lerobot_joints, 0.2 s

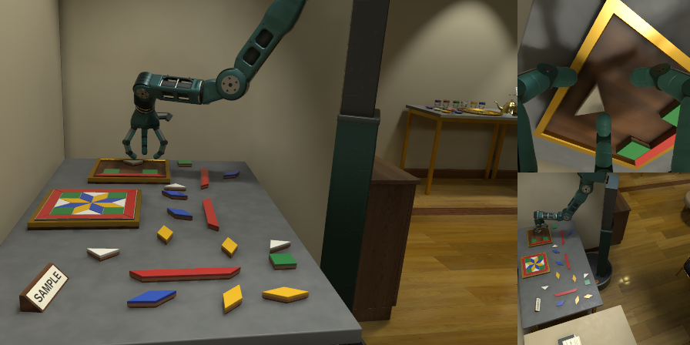R joints -8 25 67 -38 -78 -108, 547 -2 42, 0 0 -100, -49 87 0, 62, tips 0 -39 146, 34 20 146, -34 20 146. Torso joints 762. Base. Camera -149 1350 419, 22 -94 -27, -97 -24 7
{"j1.pos": -7.8, "j2.pos": 24.6, "j3.pos": 67.1, "j4.pos": -37.8, "j5.pos": -77.9, "j6.pos": -107.7, "grip.pos": 42, "thumb_x.pos": 0.0, "thumb_y.pos": -39.4, "thumb_z.pos": 146.2, "index_x.pos": 34.0, "index_y.pos": 19.6, "index_z.pos": 146.0, "middle_x.pos": -34.0, "middle_y.pos": 19.6, "middle_z.pos": 146.0, "t1.pos": 761.9, "forward.pos": 0.0, "left.pos": 0.0, "turn_left.pos": 0.0}

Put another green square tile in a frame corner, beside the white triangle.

{"j1.pos": -2.8, "j2.pos": 14.3, "j3.pos": 82.6, "j4.pos": -34.4, "j5.pos": -76.1, "j6.pos": -119.4, "grip.pos": 42, "thumb_x.pos": 0.0, "thumb_y.pos": -39.5, "thumb_z.pos": 145.7, "index_x.pos": 34.1, "index_y.pos": 19.3, "index_z.pos": 146.3, "middle_x.pos": -34.0, "middle_y.pos": 19.3, "middle_z.pos": 146.2, "t1.pos": 762.0, "forward.pos": 0.2, "left.pos": 0.0, "turn_left.pos": 0.0}
